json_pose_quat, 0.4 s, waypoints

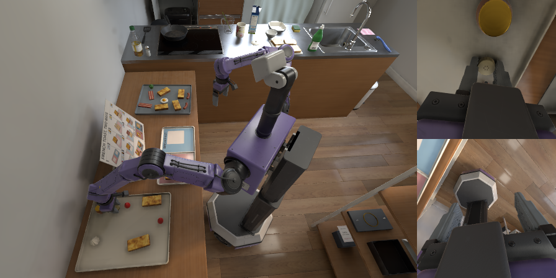R 379 -191 278, 0 0 -100, 0 -100 0, 94. L 506 561 19, -1 0 -100, 64 -77 0, 29. Base. Camera -46 565 1044, 33 -50 -80, -82 -57 2
{"right": {"position": [0.379, -0.191, 0.278], "rotation": [0.000, 1.000, 0.001, 0.000], "gripper": 0.094}, "left": {"position": [0.506, 0.561, 0.019], "rotation": [0.001, -0.941, -0.339, 0.003], "gripper": 0.029}, "base": [0.000, 0.000, 0.000]}

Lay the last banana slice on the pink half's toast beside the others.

{"left": {"position": [0.506, 0.561, 0.034], "rotation": [-0.002, -0.942, -0.335, -0.001], "gripper": 0.028}, "base": [0.000, 0.000, -0.001]}
